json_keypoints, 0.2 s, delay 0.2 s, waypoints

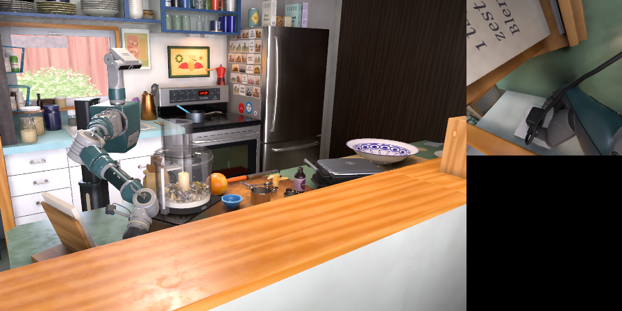R 367 -845 75, -6 -100 2, -3 -1 -100, 20, tips 18 23 124, 15 71 126, 6 45 62, -10 43 56, -22 42 51. Base. Camera 752 -1623 612, -10 96 -27, 99 10 1
{"arm": {"points": [374.8, -725.0, 73.0, 367.6, -844.5, 94.9, 366.6, -845.0, 54.8], "thumb": [17.7, 22.8, 123.9], "index": [15.5, 70.9, 125.5], "middle": [6.2, 44.9, 62.3], "ring": [-9.9, 43.4, 55.8], "little": [-21.9, 41.7, 51.1]}, "base": [0.0, 0.0, 0.000]}

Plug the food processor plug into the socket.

{"arm": {"points": [371.0, -739.4, 75.2, 364.5, -859.2, 89.0, 364.1, -859.3, 62.9], "thumb": [17.9, 52.9, 114.1], "index": [20.2, 38.4, 113.4], "middle": [6.2, 45.0, 62.2], "ring": [-10.5, 42.9, 55.8], "little": [-21.3, 41.0, 51.3]}}
